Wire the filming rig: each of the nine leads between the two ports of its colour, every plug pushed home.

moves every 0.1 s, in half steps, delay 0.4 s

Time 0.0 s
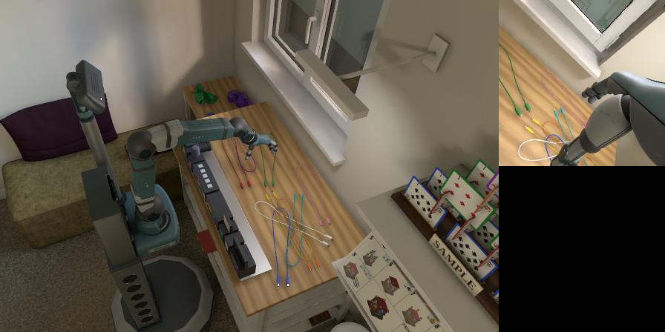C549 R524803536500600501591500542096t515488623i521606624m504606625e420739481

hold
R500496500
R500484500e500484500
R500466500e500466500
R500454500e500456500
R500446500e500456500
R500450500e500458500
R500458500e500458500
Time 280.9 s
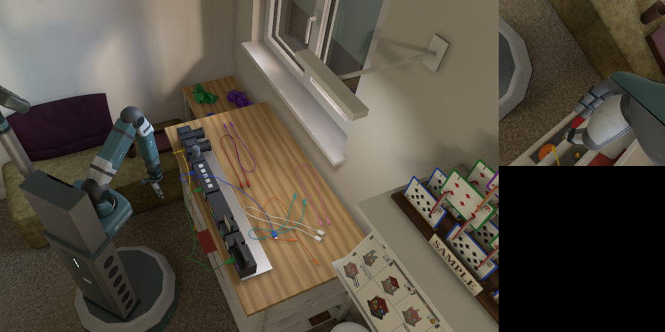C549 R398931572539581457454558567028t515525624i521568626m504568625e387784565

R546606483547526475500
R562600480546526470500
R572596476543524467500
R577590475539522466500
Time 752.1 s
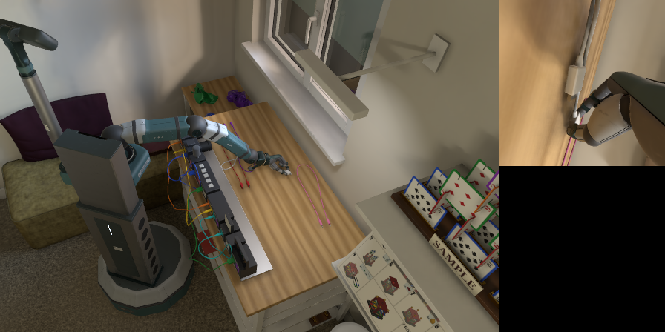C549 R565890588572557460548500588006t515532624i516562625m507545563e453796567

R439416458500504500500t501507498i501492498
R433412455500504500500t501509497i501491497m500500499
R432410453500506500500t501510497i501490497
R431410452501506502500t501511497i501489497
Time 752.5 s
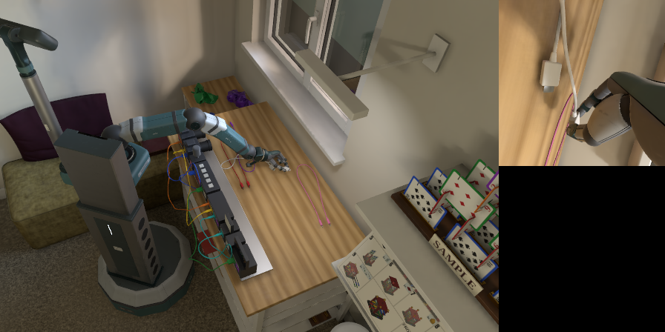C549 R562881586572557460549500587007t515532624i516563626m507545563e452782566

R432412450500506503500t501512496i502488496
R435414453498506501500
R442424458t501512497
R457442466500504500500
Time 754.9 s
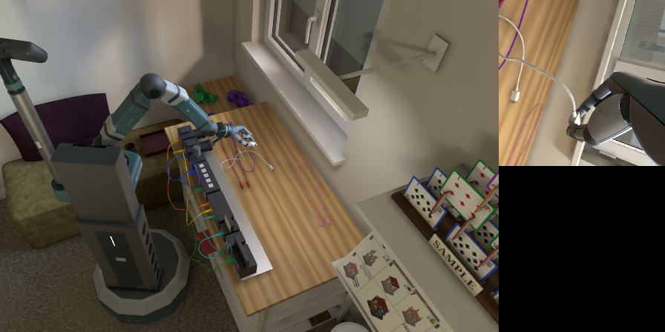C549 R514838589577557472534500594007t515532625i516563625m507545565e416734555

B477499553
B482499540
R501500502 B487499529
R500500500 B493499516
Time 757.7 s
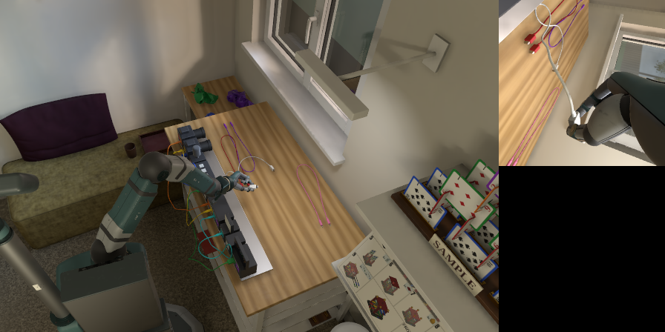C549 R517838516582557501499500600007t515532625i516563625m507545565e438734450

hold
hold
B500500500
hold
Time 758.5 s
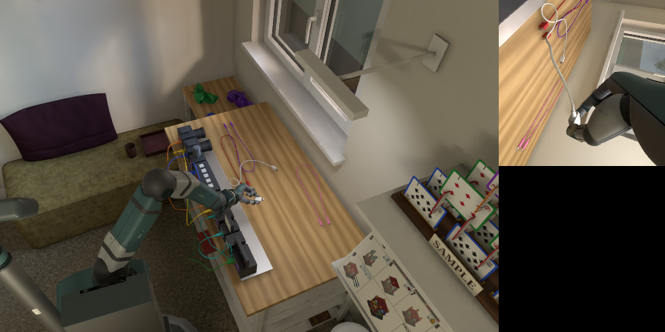C549 R522838502582557501499500600007t515532625i516563625m507545565e443734436

hold
Rt501509497i501490497
Rt501512496i502487496m500500499
hold
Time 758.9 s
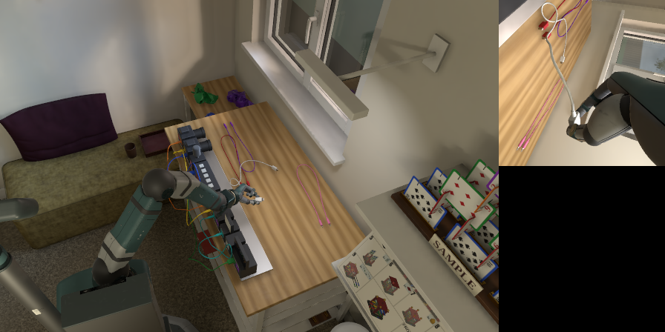C549 R522838502582557501499500600007t515532625i516563625m507545565e443734436

Ri502487496m500500498
hold
R497500503
R488500513500498500500
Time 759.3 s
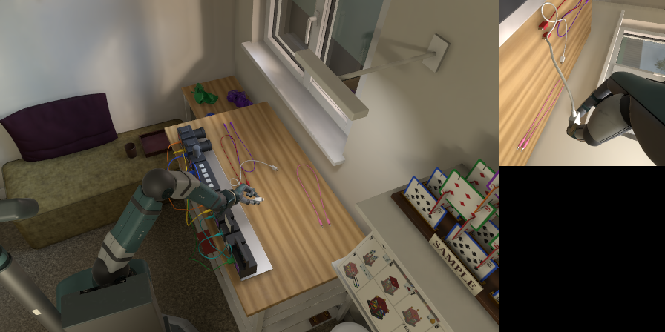C549 R522838502582557501499500600006t515532624i515563625m507545565e443734436

R476500527500494503500
R456500550500490503500
R437498571501484504500
R427498583500482506500
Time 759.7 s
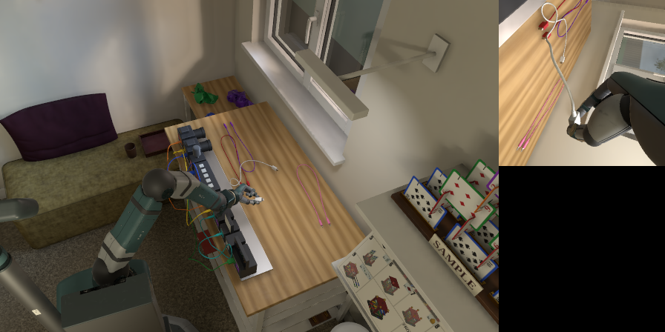C549 R522838502582557501499500600006t515533624i515562625m507545563e443734436

R421500588500480506500t501513496i502486495m500501500
R417502587498480507500
R413502582498482507500t501516495i503484494
R405506565500482506500t501519494i503481493
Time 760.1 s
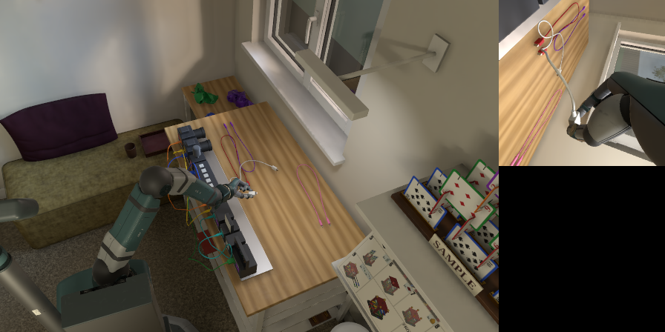C549 R515838510581558506493500600006t515532624i515562625m507544563e439734439

R396512546500482506500t502522493i504479492
R388518527500482506500t502519494i503482494
R382524511498482507500t502516495i502484495
R381528501498482507500t502513496i501486496m500500499
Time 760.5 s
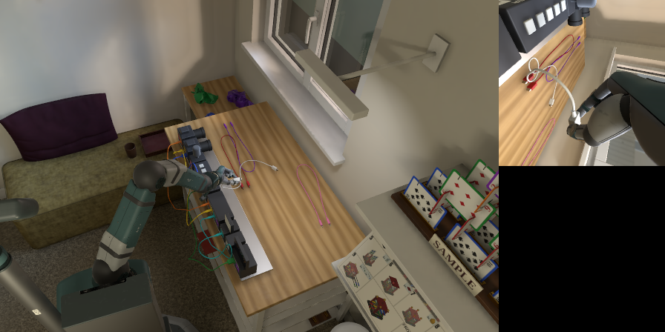C549 R498838528577562516479500598006t515532624i515562625m507545563e433735445

R383532497497482505500t502516495i502484494
R392542489497484505500t503518494i504481493
R402554480498486507500t503521492i504478491
R424570474497490505500t503524491i504476490m500500501
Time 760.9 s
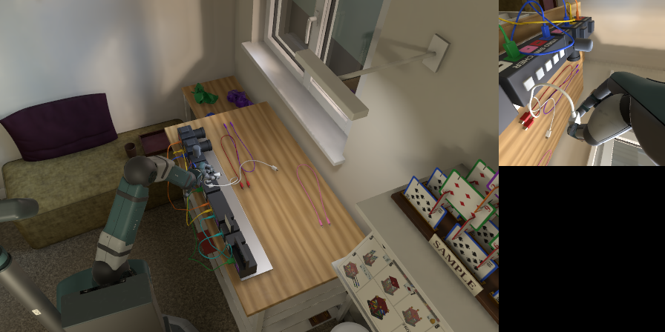C549 R476841537572565525467500594006t514533624i516562625m507545563e426734448

R448580474498494504500t503521492i503479491
R480582483t503524491i504477490
R506578495498502501500t503517494i503483494
R524568506498506501500t502514495i501486495m500500499
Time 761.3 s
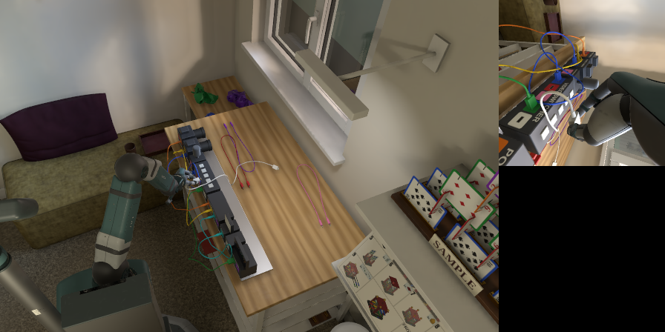C549 R450851534565569533455500589006t514533624i517562625m507545562e419735452

R529554509t502512496i501488496
R524538509500504500500t502514496i501487496
R515522505t502513496i501489496
R508510503500502500500m500500501
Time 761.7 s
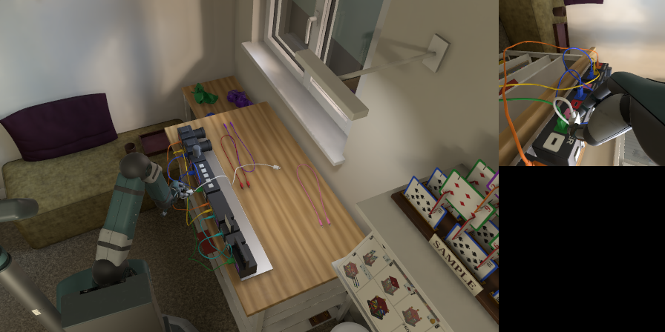C549 R445868531563570533453501588006t514533624i516561625m507545563e420745461

Ri502488496
hold
hold
R505498503501502502500
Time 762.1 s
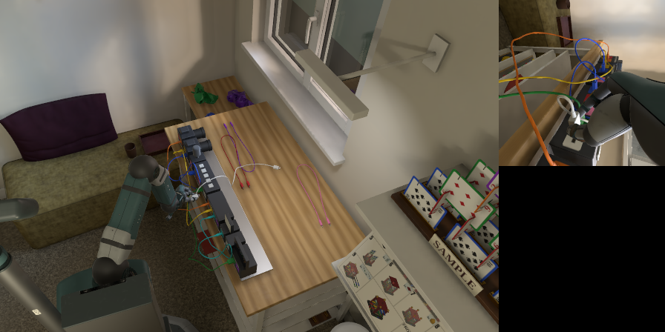C549 R450877532564571531456501590007t515532624i515562625m507545562e423753466

R512500505500504503500
R518502508500504503500
R519502510500506503500
R517500507
R511500504
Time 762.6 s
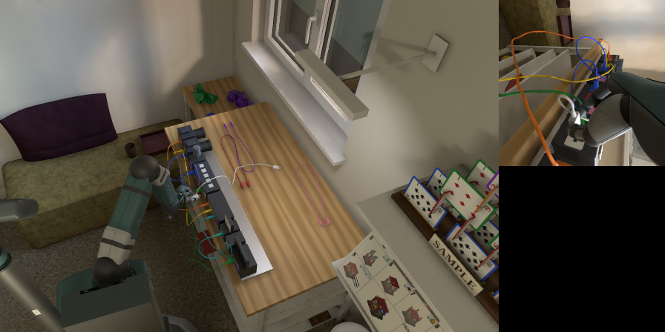C549 R450878533564571530457500590006t515532624i515562625m507545563e424754466

R504500502
R501500502
hold
hold
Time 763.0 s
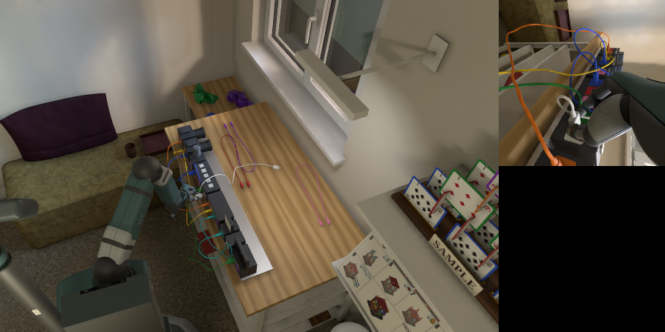C549 R454878534563572528460499592006t515532624i515562625m507545563e425754466

hold
R500502500
R503502500
R504502502
R505500503500502500500
R507500505
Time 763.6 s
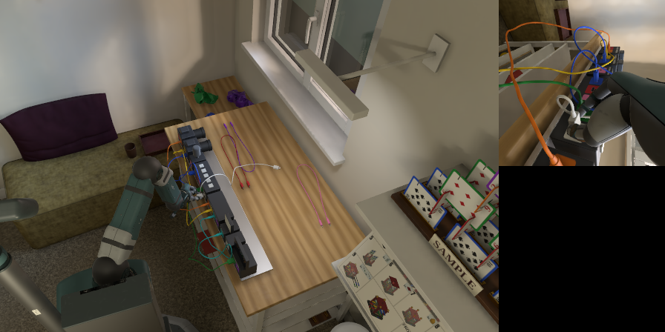C549 R455878535564572528460500592006t515532624i515562625m507545563e426755466

R507500505t501514496i502487496
R508500503t501517495i502484495
Rt501519494i503482494
R505500503t502522492i504479492
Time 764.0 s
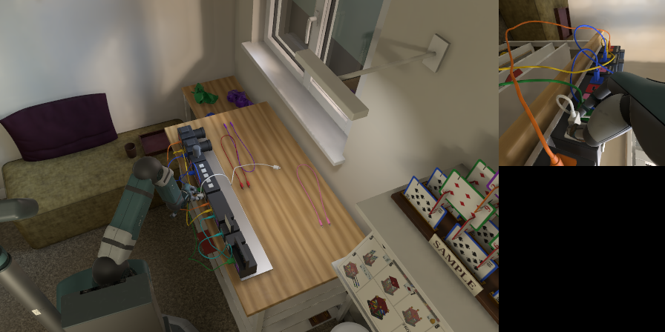C549 R455879535564572528461500592006t515532624i515562625m507545563e426755467

Rt502524491i504476491
Rt502526489i504474489
R505500503t502531486i505470486
R510498505497502503500t503537482i507464481
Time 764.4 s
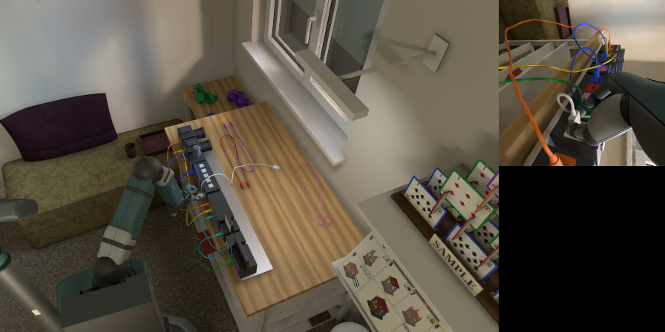C549 R456878535564572527461500592006t516533624i515562625m507545563e426755467

R511498506495504507500t504537481i506463480
R511498506497504505500i506463479
Rt504537480i507462479
R511500504
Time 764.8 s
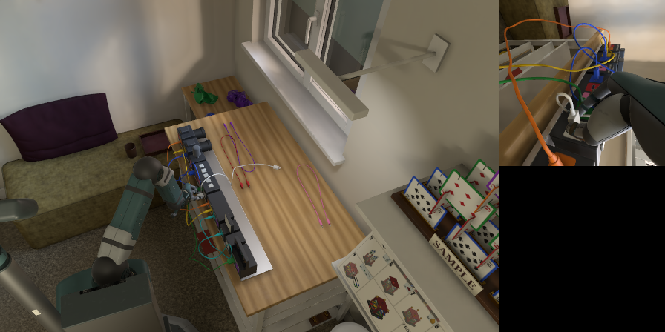C549 R456878535564572527461500592005t517534624i517562625m507545563e426755467

R511502504
R514502504
R514502504500502500500
R514502504
